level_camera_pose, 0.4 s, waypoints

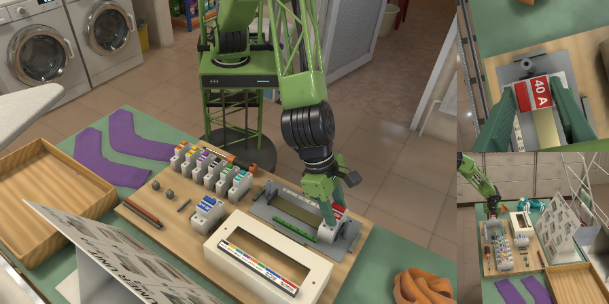R 234 633 491, 34 90 -26, -60 0 -80, 44. Base. Camera 720, -2 66 75, 100 3 0
R559658373534590474440500420044 B500500500

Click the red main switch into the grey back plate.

R558661373534590473439500421034
